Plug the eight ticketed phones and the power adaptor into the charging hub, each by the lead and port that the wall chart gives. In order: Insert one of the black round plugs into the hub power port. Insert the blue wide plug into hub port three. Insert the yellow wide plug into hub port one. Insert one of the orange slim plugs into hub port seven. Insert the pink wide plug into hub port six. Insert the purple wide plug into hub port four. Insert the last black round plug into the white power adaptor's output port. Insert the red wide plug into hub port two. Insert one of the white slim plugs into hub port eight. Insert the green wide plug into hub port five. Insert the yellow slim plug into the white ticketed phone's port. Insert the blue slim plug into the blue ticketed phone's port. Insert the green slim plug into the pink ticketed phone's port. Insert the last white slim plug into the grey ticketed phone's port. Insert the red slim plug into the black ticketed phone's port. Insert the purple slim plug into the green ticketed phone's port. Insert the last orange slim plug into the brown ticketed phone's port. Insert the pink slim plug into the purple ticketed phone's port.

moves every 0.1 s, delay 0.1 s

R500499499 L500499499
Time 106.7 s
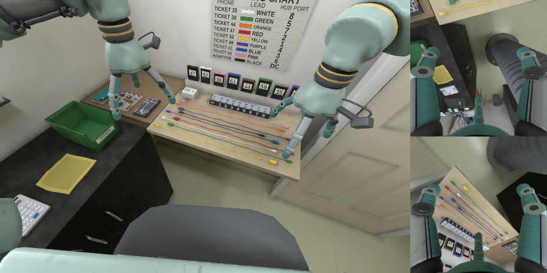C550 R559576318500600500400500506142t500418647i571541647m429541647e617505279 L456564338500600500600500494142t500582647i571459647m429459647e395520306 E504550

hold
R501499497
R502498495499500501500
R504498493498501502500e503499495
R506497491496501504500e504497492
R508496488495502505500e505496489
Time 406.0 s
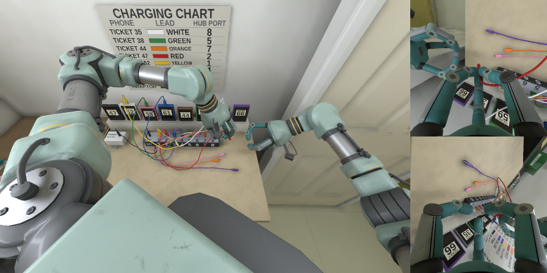C550 R541618339421562501438421501023t500480632i517510632m483510632e598585268 L514604343544590505431537438000t500508646i506496646m493496646e416546342 E533550

R498500494500501491500 L447467512496482505500t500488494i486509490m515509491
R497500493499500490500 L448467512496483505500t500488493i485509489m516509489
R497501493499501489500 L448468512496483505500
R497501492499501489500 L447468512496482505500
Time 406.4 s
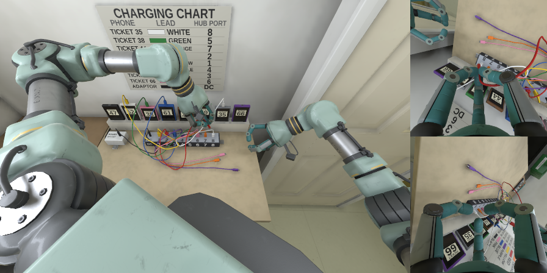C550 R541619338428569501431428502023t500480632i517510632m483510632e600583268 L496593348537592510444530423000t500508646i506496646m493496646e402542334 E533550

R497501493500501488500 L447468512496482505500
R497501492500500488500 L446469513497482505500
R496501492500500488500 L446471514497483505500
R496501492500500488500 L445477517496482505500
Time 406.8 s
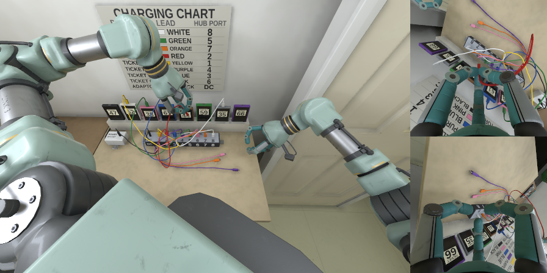C550 R540620335439579501421439503023t500480632i517510632m483510632e602580269 L476582353530595513461524411000t500508646i506496646m493496646e392542324 E533550

R497501493500501488500 L444483520496482505500
R497501493499501489500 L443490523496483505500
R497501493499501489500 L442494524497483505500
R496501492499500489500 L442497524497483505500
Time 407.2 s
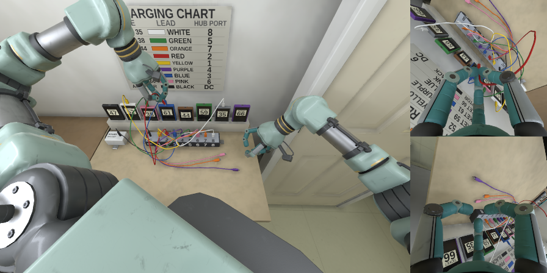C550 R540621334450587501413450504023t500480632i517510632m483510632e602576271 L456577360522597514480518404000t500508646i506496646m493496646e386544318 E533550

R496501492500500488500 L442498524497483505500
R496501492500501488500 L443499524496483505500
R496501492500501488500 L443498524496483505500
R497501493499501488500 L443498524497483505500
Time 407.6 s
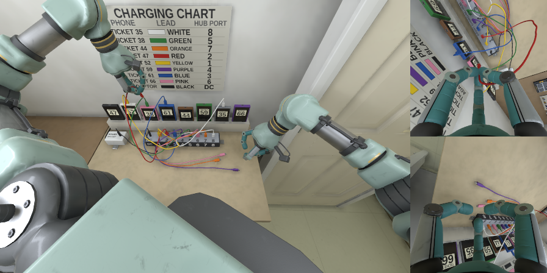C550 R539622331463593501407463505023t500480632i517510632m483510632e601572273 L436577369515598513499513401000t500508646i506496646m493496646e383546314 E533550

R497502493499500488500 L443498525497484505500
R496501493499500489500 L443498525497484505500
R496502492500500489500 L443498525497483505500
R497501492500501488500 L444501524497483506500
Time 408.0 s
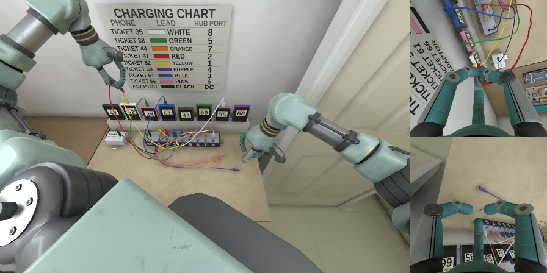C550 R538623329477597500403477505023t500480632i517510632m483510632e598568276 L415577378507599510518509402000t500508646i506496646m493496646e383546314 E533550

R497502492500501488500 L445506523497482506500
R496501493499501488500 L455520518497483505500
R496502493499501489500 L468536512498484505500
R496501493499500490500 L482543506498487504500
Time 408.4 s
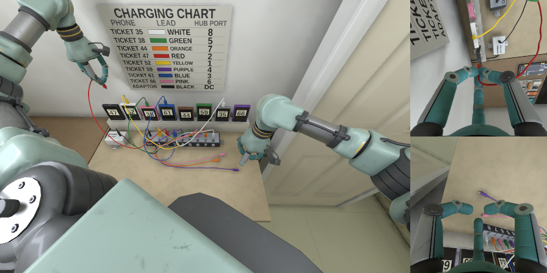C550 R537625327491600500401491507023t500480632i517510632m483510632e594563280 L397582386500600506538506408000t500508646i506496646m493496646e385546316 E533550

R498501494500500492500 L491538502499491503500
R499499495500500495500 L497524500500494502500
R500499497
Lt500491496i489507493m512507493
